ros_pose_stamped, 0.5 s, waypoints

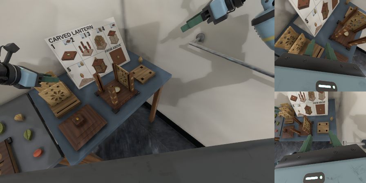R 605 -255 365, 45 55 -70, 76 -64 -1, 55. L 557 316 198, 57 -34 -75, -52 -85 -1, 36. Base. Head -7 52. Camera 167 -9 550, 61 -7 -79, -12 -99 0
right_pose: {position: {x: 0.6049, y: -0.2554, z: 0.3650}, orientation: {x: -0.837, y: -0.387, z: -0.347, w: 0.167}}
right_gripper: {position: 0.0555}
left_pose: {position: {x: 0.5565, y: 0.3157, z: 0.1977}, orientation: {x: 0.899, y: -0.255, z: 0.343, w: 0.094}}
left_gripper: {position: 0.0358}
base: {forward: 0.0000, left: 0.0000, turn_left: 0.000}
head: {pan: -0.122, tilt: 0.908}

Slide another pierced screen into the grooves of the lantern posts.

right_pose: {position: {x: 0.6060, y: -0.2557, z: 0.3645}, orientation: {x: -0.838, y: -0.387, z: -0.347, w: 0.167}}
left_pose: {position: {x: 0.5402, y: 0.3882, z: 0.1827}, orientation: {x: 0.849, y: -0.391, z: 0.325, w: 0.146}}
base: {forward: 0.0000, left: 0.0001, turn_left: 0.000}
head: {pan: -0.115, tilt: 0.905}
